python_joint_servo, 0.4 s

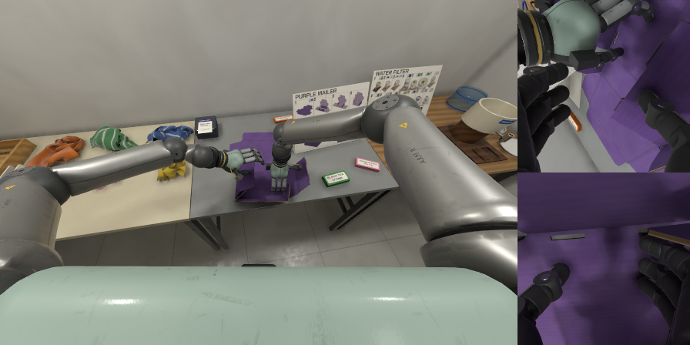R joints 87 10 -126 74 -54 7 -23, 553 -86 840, -1 0 -100, -100 -1 1, 66, tips 0 -43 145, 23 41 147, 0 41 147, -23 41 147. L joints 60 47 -84 106 -30 -6 65, 548 23 973, 31 -71 -63, -25 58 -77, 66, tips 0 43 145, 23 -41 147, 0 -41 147, -23 -41 147. Torso joints 836. Base. Head 0 56. Camera 121 1 1551, 56 0 -83, 0 -100 0
right.servo_j([1.514, 0.174, -2.206, 1.295, -0.938, 0.119, -0.405])
right.gripper.move(0.066)
right.move_thumb(0.000, -0.043, 0.145)
right.move_index(0.023, 0.041, 0.147)
right.move_middle(0.000, 0.041, 0.147)
right.move_ring(-0.023, 0.041, 0.147)
left.servo_j([1.053, 0.828, -1.467, 1.850, -0.517, -0.113, 1.131])
left.gripper.move(0.066)
left.move_thumb(0.000, 0.043, 0.145)
left.move_index(0.023, -0.041, 0.147)
left.move_middle(0.000, -0.041, 0.147)
left.move_ring(-0.023, -0.041, 0.147)
torso.move(0.836)
base.move(0.000, 0.000, 0.000)
head.move(0.003, 0.976)

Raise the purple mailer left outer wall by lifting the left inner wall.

right.servo_j([1.489, 0.157, -2.219, 1.265, -0.928, 0.113, -0.408])
right.gripper.move(0.051)
right.move_thumb(0.000, -0.041, 0.146)
right.move_index(0.023, 0.042, 0.147)
right.move_middle(0.000, 0.039, 0.147)
right.move_ring(-0.023, 0.031, 0.147)
left.servo_j([1.055, 0.870, -1.458, 1.856, -0.525, -0.077, 1.122])
left.gripper.move(0.067)
left.move_middle(0.000, -0.042, 0.147)
torso.move(0.835)
